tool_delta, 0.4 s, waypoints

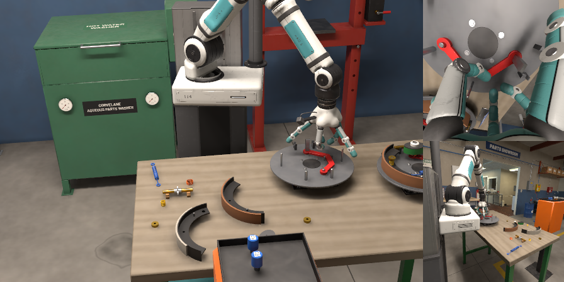R 343 915 1609, 1 100 0, 49 -1 87, 26, tips 0 -21 133, 111 -36 130, 12 17 133, -12 17 132, -113 -37 129. Base. Camera 1006, -2 48 88, 100 4 0

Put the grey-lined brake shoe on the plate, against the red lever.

R500500495500500500504t500495503i500500500m503504503r497504503l500500500
